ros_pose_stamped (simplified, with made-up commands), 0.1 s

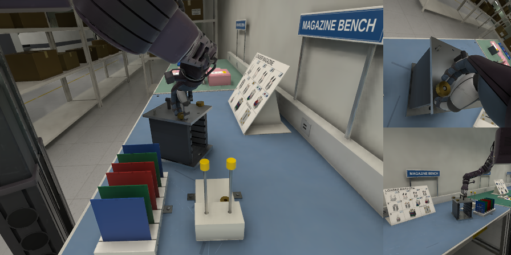R 331 -147 183, 1 -1 -100, 1 100 -1, 32, tips 13 17 104, 20 62 105, 5 61 105, -8 34 56, -17 32 50. Base. Camera 78 -677 415, 43 80 -43, 87 -49 -6
pose: {position: {x: 0.3311, y: -0.1475, z: 0.1832}, orientation: {x: 0.004, y: 1.000, z: -0.005, w: 0.004}}
gripper: {position: 0.0321}
thumb: {thumb_x: 0.0128, thumb_y: 0.0167, thumb_z: 0.1042}
index: {index_x: 0.0203, index_y: 0.0616, index_z: 0.1055}
middle: {middle_x: 0.0053, middle_y: 0.0613, middle_z: 0.1054}
ring: {ring_x: -0.0082, ring_y: 0.0339, ring_z: 0.0555}
little: {little_x: -0.0175, little_y: 0.0324, little_z: 0.0505}
base: {forward: 0.0000, left: 0.0000, turn_left: 0.000}

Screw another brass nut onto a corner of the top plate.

pose: {position: {x: 0.3305, y: -0.1452, z: 0.1840}, orientation: {x: -0.262, y: 0.965, z: 0.000, w: 0.000}}
gripper: {position: 0.0323}
thumb: {thumb_x: 0.0123, thumb_y: 0.0165, thumb_z: 0.1043}
index: {index_x: 0.0203, index_y: 0.0615, index_z: 0.1055}
middle: {middle_x: 0.0053, middle_y: 0.0612, middle_z: 0.1054}
ring: {ring_x: -0.0082, ring_y: 0.0335, ring_z: 0.0550}
little: {little_x: -0.0175, little_y: 0.0328, little_z: 0.0503}
